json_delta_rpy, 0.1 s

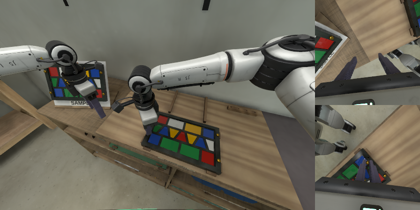R 396 41 85, 0 -1 -100, 94 34 -1, 12. L 481 287 123, 0 0 -100, -65 -76 0, 82. Base. Head 0 46. Camera 151 1 500, 70 0 -72, 0 -100 0

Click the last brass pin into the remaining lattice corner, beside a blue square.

{"right": {"position": {"x": 0.5, "y": 1.7, "z": -0.8}, "grip": 0.00}}
